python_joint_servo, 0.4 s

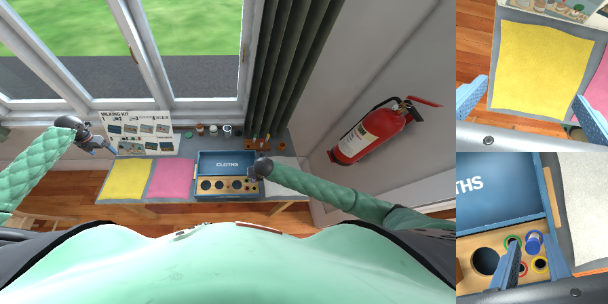R joints 16 45 -61 128 22 -87 66, 472 -149 122, 26 0 -97, 1 -100 0, 30. L joints -10 60 5 104 60 -90 10, 563 665 213, 0 0 -100, 0 -100 0, 110. Torso joints 886. Base. Head 0 57. Camera 128 3 901, 54 0 -84, 0 -100 0
right.servo_j([0.285, 0.794, -1.056, 2.242, 0.376, -1.525, 1.160])
right.gripper.move(0.030)
left.servo_j([-0.177, 1.053, 0.080, 1.809, 1.048, -1.579, 0.167])
left.gripper.move(0.110)
torso.move(0.886)
base.move(0.000, 0.000, 0.000)
head.move(-0.001, 0.999)

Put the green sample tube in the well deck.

right.servo_j([0.367, 0.776, -1.000, 2.179, 0.484, -1.530, 1.094])
right.gripper.move(0.033)
left.servo_j([-0.176, 1.053, 0.080, 1.809, 1.048, -1.580, 0.168])
head.move(0.000, 0.999)
